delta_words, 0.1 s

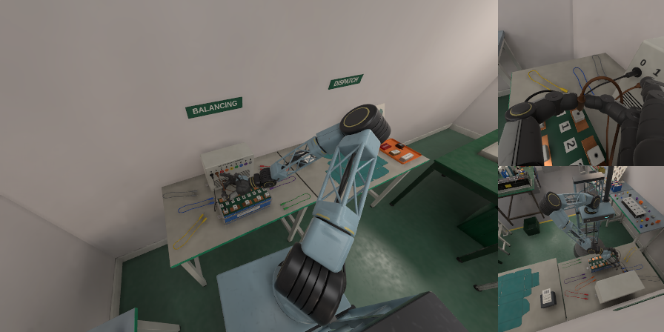R -152 774 572, -90 43 1, 1 0 100, 5, tips 0 -15 156, 30 105 172, 0 13 159, -30 102 174. Camera 954, 0 71 71, 100 0 0

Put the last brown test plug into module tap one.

R right 0 tipaway 0 close 5t500516491i500495503m500472482r500506496
